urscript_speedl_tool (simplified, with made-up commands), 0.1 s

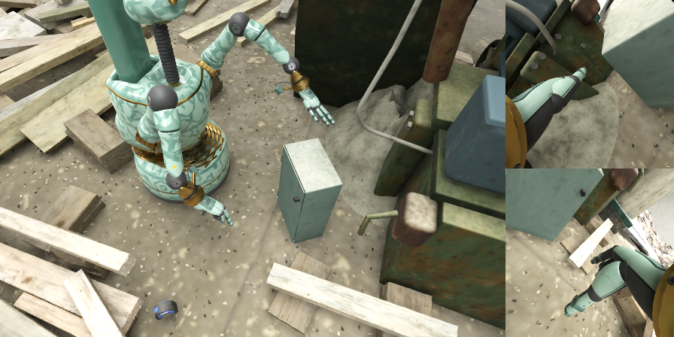R -119 847 451, 0 100 0, 92 0 -38, 60, tips 13 -11 103, 13 88 104, 5 37 62. L 201 779 823, 5 100 -4, -79 7 61, 24, tips 46 -87 62, 22 -119 84, 4 -129 86. Camera 1131, -1 80 61, 100 1 0

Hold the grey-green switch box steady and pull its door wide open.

right: speedl(in_tool([0.000, 0.000, 0.000, 0.00, 0.00, 0.00]), a=5)
right: rq_move(65)
right: set_thumb([0.000, 0.000, 0.000])
right: set_index([0.000, 0.000, 0.000])
right: set_middle([0.000, 0.000, 0.000])
left: speedl(in_tool([0.216, -0.094, -0.027, 0.08, 0.01, 0.35]), a=5)
left: rq_move(178)
left: set_thumb([0.000, 0.000, 0.000])
left: set_index([0.000, 0.000, 0.000])
left: set_middle([0.000, 0.000, 0.000])
